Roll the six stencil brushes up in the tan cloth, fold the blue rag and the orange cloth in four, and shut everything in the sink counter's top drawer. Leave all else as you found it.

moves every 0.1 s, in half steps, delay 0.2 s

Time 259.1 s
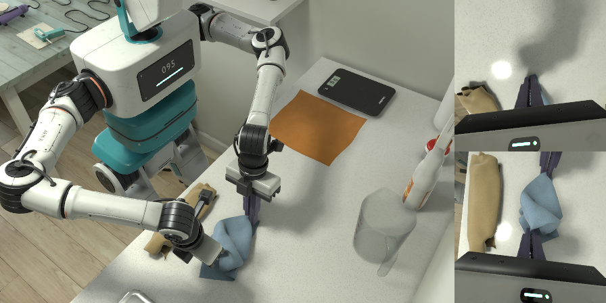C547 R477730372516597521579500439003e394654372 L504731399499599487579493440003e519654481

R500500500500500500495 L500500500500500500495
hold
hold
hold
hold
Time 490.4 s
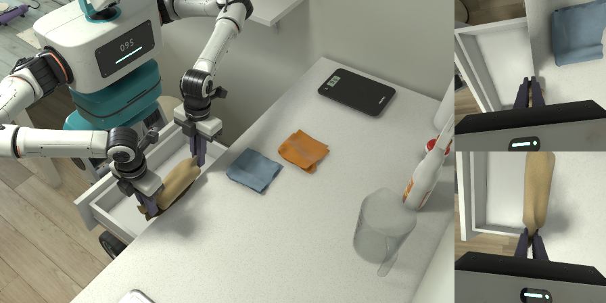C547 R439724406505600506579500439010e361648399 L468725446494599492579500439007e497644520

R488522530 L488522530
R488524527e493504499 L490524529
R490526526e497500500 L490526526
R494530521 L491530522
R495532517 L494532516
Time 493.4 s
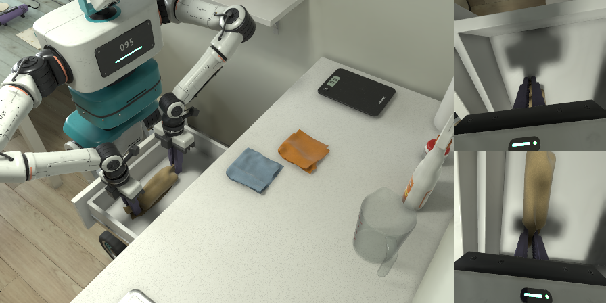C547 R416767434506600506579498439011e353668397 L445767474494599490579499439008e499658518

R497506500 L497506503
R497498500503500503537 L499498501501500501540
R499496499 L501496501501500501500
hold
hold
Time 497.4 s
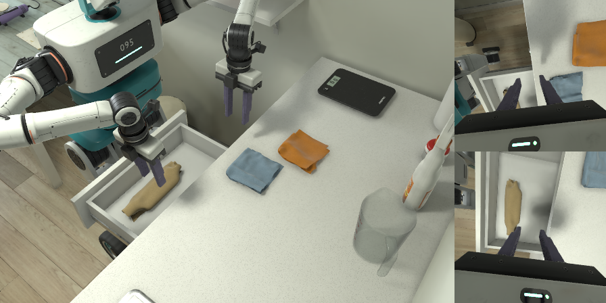C547 R440720428508600506579498439051e363647399 L499715481496600491579498439051e511639560

R549488512 L561490505
R554492518498500496500 L560494503500500497500
R559494519 L558496499498500496500
R560496520498500496500 L555498499
R560496520e553490519 L555498499499500499500
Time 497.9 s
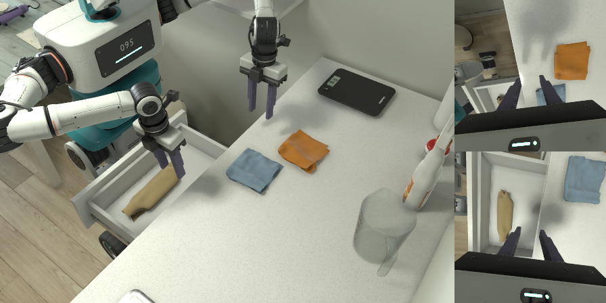C547 R454716432510599506579496439051e375645401 L516712482498600491579496439051e512641563

R560496520e553490522 L555498499499500499500
R562494522498500496500 L555498499
R562496522 L555498499498500496500
R560496520498502496500 L554498498
R559498522 L548498498
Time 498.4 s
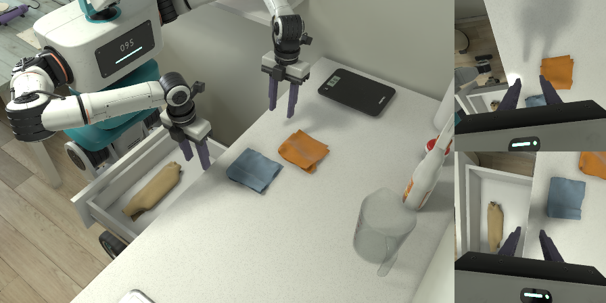C547 R471715438512599505579493439051e391643407 L532711482499599490579495439051e513644562

R558500523498500496500 L538498497e498500487
R553504528 L527498498e497496492
R551506531500500497500 L520500496
R551508531 L517500497
R551508528 L515500495
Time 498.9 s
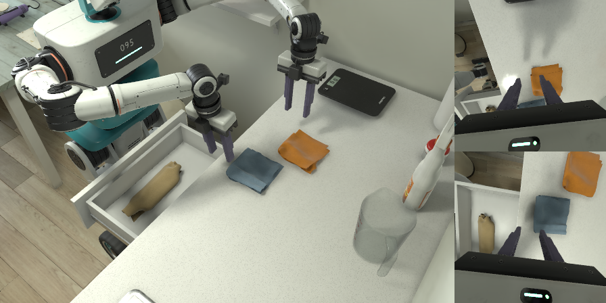C547 R487715445514599504578491438051e406644415 L542710481500599489579493439051e513645558

R541506524499500499500 L513500498
R528504517 L508500500
R514502508500500497500 L504500498
R506500503500500497500
hold
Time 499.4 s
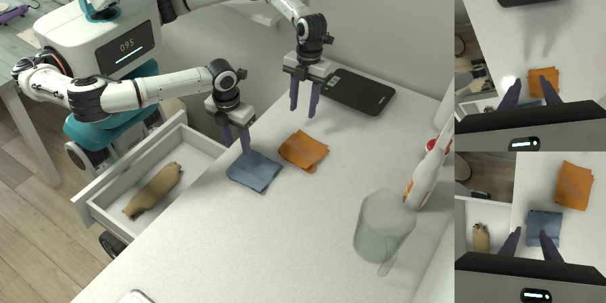C547 R498717451514599503578491438051e417646424 L546711481500599489579493439051e513645556

hold
R500506497499500501500
R500514497497500503497
R501524496497500506500
R503530494497500506500
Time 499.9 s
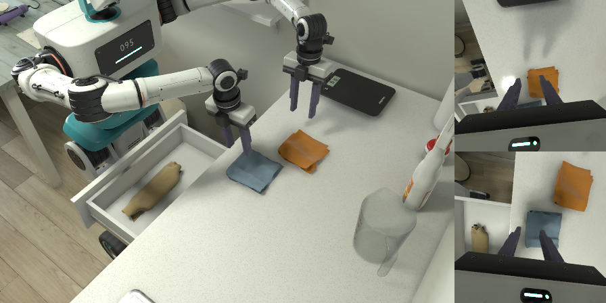C547 R498718451515599503578490438051e417646424 L546711481500599489579493439051e513645555

R503532494497500506500
R503530494495500506500
R501530496495500506500
R501530496496500504500
R501524496497500503500
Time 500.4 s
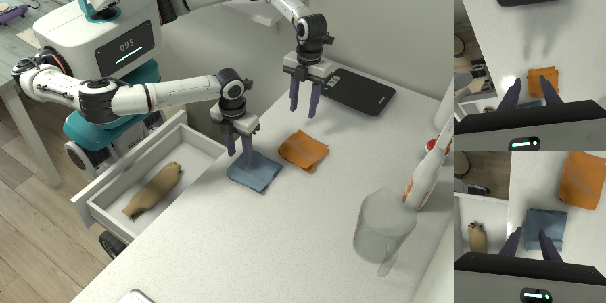C547 R499726450509600499579493439048e421650427 L546711481500599489579493439051e513645555

R501516499
R500508500499500501500
hold
hold
hold
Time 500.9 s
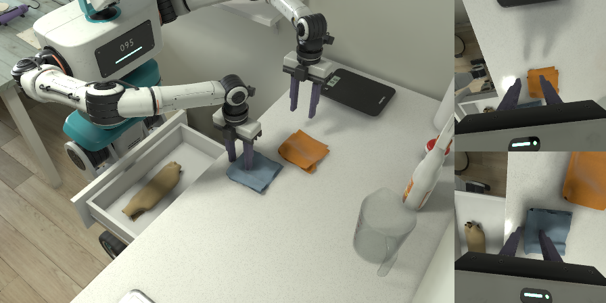C547 R499731449506600497579494439048e423653429 L546711481500599489579493439051e513645555

R500500500
R500502500
R500504500
R501504499
R501502499500500500484
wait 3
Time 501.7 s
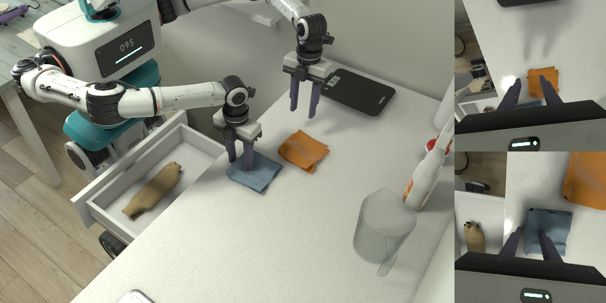C547 R499731449506600497579493439048e423654429 L546711481500599489579493439051e513645555

R499502501
R500504500
R500504500500500500490
R500504500500500500490
R500506500500500500493
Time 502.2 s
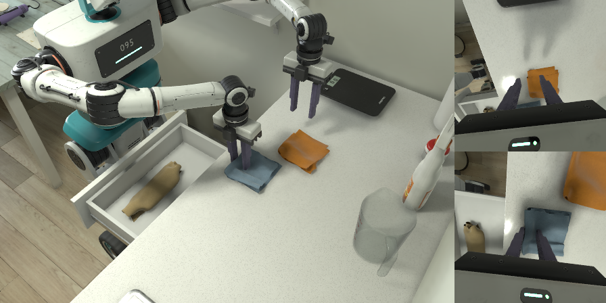C547 R499731449506600497579493439032e423654429 L546711481500599489579493439051e513645555

hold
hold
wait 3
R499506501500500500492
R499506501501500501492
R499506501501500501492
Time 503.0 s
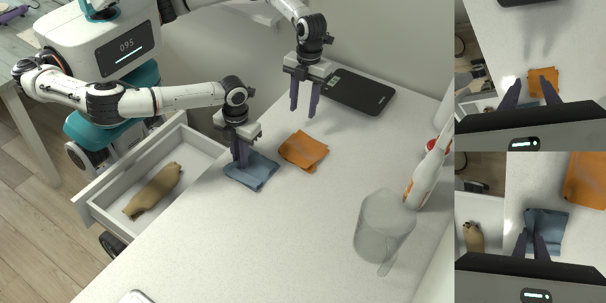C547 R499731449507600497579493439016e423654429 L546711481500599489579493439051e513645555

hold
hold
hold
hold
hold
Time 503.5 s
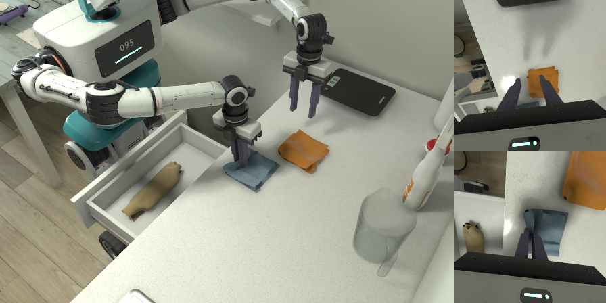C547 R499731449507600497579492439009e423654429 L546711481500599489579493439051e513645555

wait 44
R497500500
R497490500500498500500
R500478500500498497500
R500466500500500494500
R499464501500500494500
R499464501500500494500
R497466503
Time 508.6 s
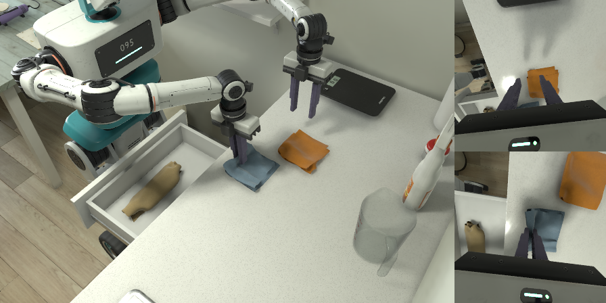C547 R499726449510599497579490439008e422651428 L546711481500599489579493439051e513645555

R496466502500500497500
R497472503500500497500
R499480501500500497500
hold
R500498500
